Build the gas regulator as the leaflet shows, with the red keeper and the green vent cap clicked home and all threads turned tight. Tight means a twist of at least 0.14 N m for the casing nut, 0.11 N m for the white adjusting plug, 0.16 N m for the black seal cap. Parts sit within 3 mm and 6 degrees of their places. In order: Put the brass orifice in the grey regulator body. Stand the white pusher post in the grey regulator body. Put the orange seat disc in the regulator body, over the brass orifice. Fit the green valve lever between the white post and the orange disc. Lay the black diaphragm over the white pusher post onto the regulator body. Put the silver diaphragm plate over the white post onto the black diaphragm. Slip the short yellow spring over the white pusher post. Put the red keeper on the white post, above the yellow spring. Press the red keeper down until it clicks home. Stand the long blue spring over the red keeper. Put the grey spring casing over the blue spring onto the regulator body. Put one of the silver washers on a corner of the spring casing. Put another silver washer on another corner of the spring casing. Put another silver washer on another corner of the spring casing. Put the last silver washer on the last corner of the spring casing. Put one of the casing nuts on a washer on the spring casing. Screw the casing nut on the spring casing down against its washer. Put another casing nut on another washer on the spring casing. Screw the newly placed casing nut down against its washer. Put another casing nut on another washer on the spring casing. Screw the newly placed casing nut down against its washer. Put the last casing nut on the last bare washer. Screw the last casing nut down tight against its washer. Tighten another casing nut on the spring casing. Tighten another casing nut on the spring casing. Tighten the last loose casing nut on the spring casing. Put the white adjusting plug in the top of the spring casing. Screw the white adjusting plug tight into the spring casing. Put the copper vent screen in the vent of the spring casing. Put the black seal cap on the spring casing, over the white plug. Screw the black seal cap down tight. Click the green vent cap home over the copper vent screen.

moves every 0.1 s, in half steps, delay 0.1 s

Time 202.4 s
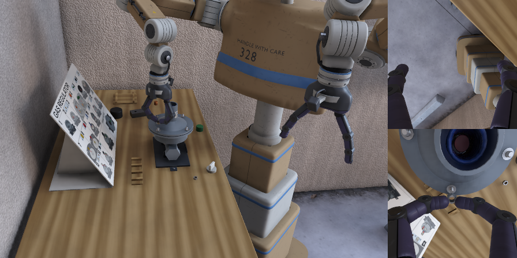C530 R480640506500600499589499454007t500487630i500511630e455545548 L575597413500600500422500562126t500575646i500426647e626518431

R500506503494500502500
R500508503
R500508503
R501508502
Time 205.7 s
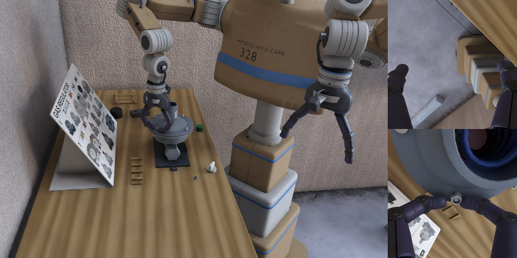C530 R477647506501600499589499455017t500484630i500518631e454551547 L575597413500600500422500562126t500575646i500426647e626518431

R508498494
R540498482i500495499
R538498486
R513498502i500499500
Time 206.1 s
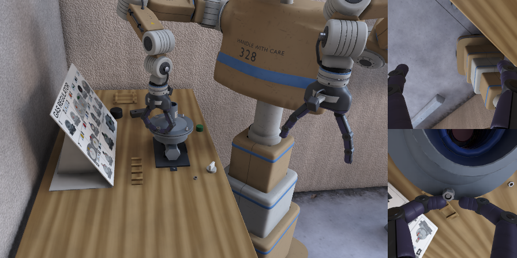C530 R480647503500600499589500455017t500482630i500515631e456551544 L574597413500600500422500562126t500575646i500426647e626518431

R503498516
R504498520t500504499i500501500
R511498519t500504499
R516498515t500504499
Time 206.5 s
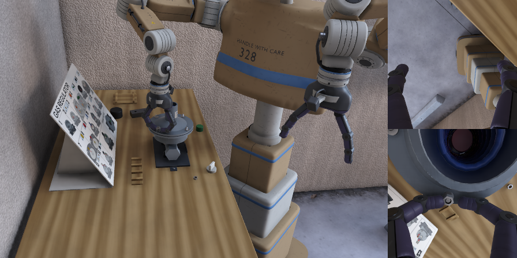C530 R481647505500600499589499455016t500482630i500515631e455551545 L575597414500600500422500562126t500575646i500426647e626517431

R521498509
R520498502t500505499
R495498510
R461498522t500505499
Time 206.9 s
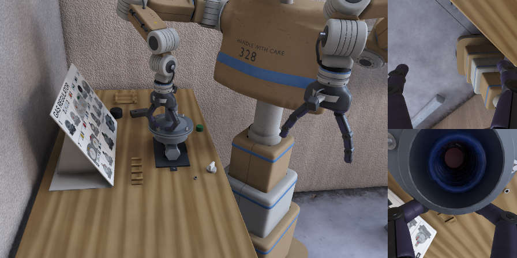C530 R483647507500600499589499455016t500483630i500516630e455551545 L575597414500600500422500562126t500575646i500426647e626518431

R463498518t500503499
R490498503t500499500
R502498487t500497501
R503498482i500497500
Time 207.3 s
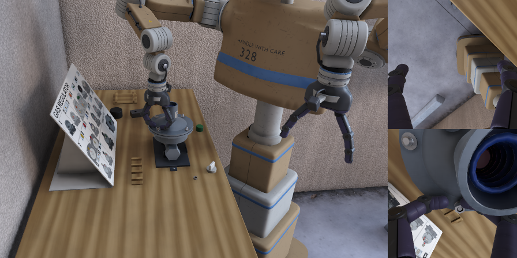C530 R479647509501600499589499455015t500486630i500518631e453552550 L575597414500600500422500562126t500575646i500426647e626518431

R494498481e509494482
R487498488i500496499
R482498494
R484500503i500495498
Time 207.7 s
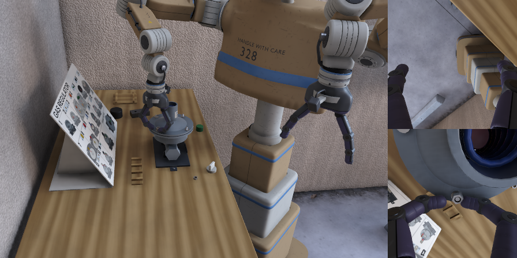C530 R477647506501600499589499455018t500484631i500518632e454551547 L575597413500600500422500562126t500575646i500426647e626517431

R509498495i500494498
R541498484i500493497
R541498486i500495498
R513496502i500501500
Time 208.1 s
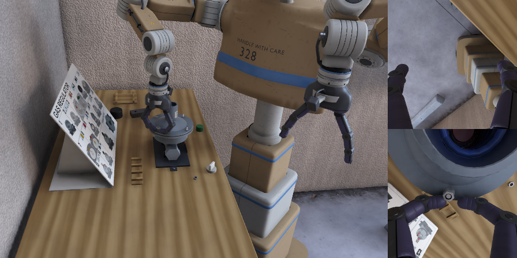C530 R480647503500600499589500455015t500481631i500514630e456551544 L575597414500600500422500562126t500575646i500426647e626517431

R503498513t500504498
R504498520t500505498
R510498518t500505498
R514498514t500505498
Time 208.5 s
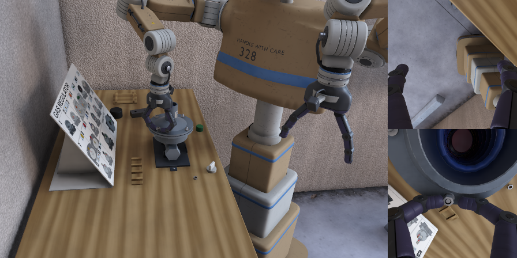C530 R481647506500600499589499455016t500482631i500515630e455551545 L575597414500600500422500562126t500575646i500426647e626517431

R521498509t500505497
R521496503
R496496508t500506497
R461498520
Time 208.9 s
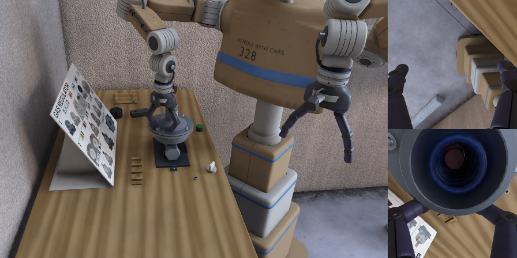C530 R483647508501600499589499455015t500483630i500515630e455551545 L575597414500600500422500562126t500575646i500426647e626517431

R462498517
R490498503t500498501
R502498487t500497502
R500498482
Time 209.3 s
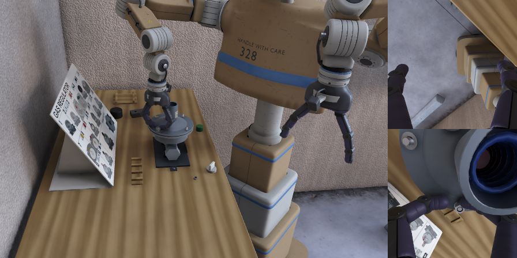C530 R479647509501600499589499455014t500486629i500517631e453552550 L575597414500600500422500562126t500575646i500426647e626517431

R494498481i500498500
R488498486t500499500
R482498494i500496499
R483498501i500495499
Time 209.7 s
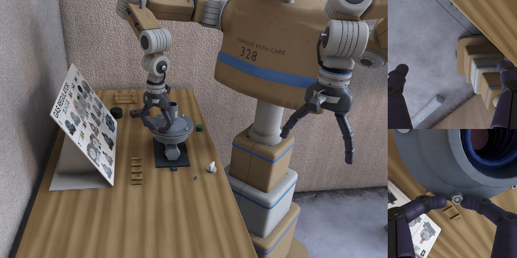C530 R478647506501600499589499455017t500484630i500518631e454552548 L575597413500600500422500562126t500575646i500426647e626517431

R509498495e508496485
R543498482i500493498e522496458
R541498486
R511498501i500499500
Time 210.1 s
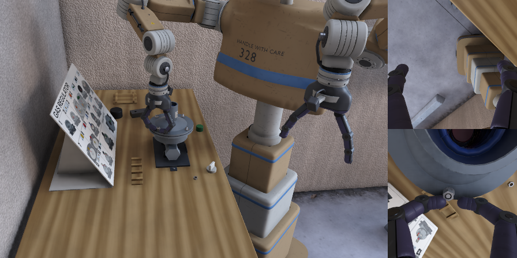C530 R480647503500600499589499454014t500484630i500514630e456551544 L575597414500600500422500562126t500575646i500426647e626518431

R503500516t500504499i500502501
R504498523t500504499i500503501
R509498523
R516498518t500504498
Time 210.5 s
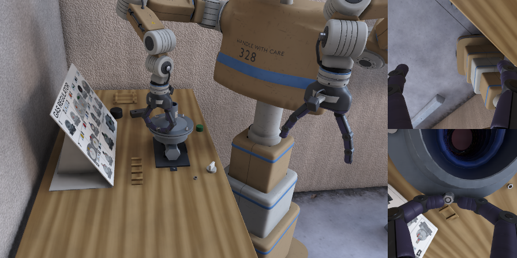C530 R481647505500600499589499455016t500482631i500515631e455551545 L575597413500600500422500562126t500575646i500426647e626518431

R521498509t500505498
R520498502
R495498510t500505497
R464498520t500506497
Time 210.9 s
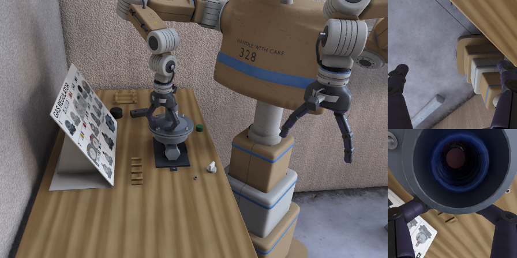C530 R483647508500600499589499454016t500482631i500515631e455551545 L575597414500600500422500562126t500575646i500426647e626518431

R465498517
R491498502t500499501
R501498489t500497501
R500500482t500497501i500496499
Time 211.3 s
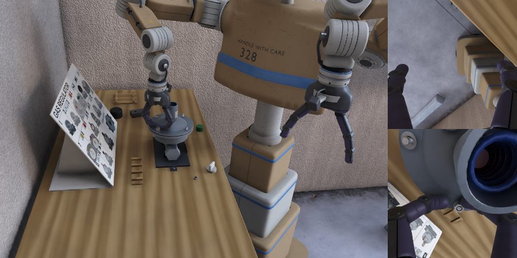C530 R479647509501600499589499455015t500486629i500518631e453551550 L575597414500600500422500562126t500575646i500426647e626518431

R493500482i500496499
R488498489i500495499
R483498496
R483498501i500494498
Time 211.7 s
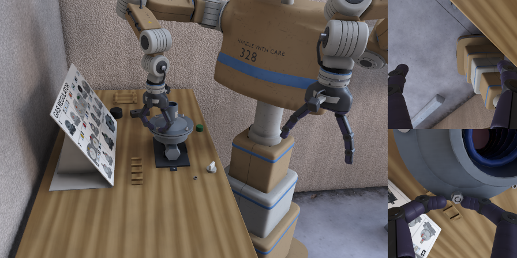C530 R477647506501600499589499455018t500484630i500519632e454552548 L575597413500600500422500562126t500575646i500426647e626518431

R509498495i500493497
R543498482i500492496
R539498488
R513498502i500501500
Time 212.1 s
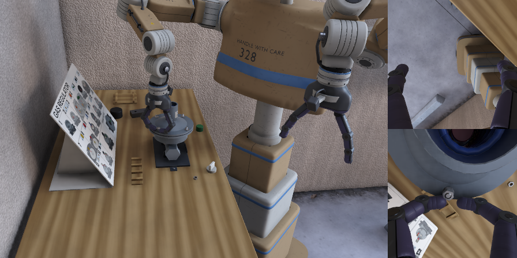C530 R480647503501600499589499454013t500484630i500513630e456552544 L575597414500600500422500562126t500575646i500426647e626518431

R501498517i500503501
R502498524e495494512
R500498521t500503499i500502501
R496498514
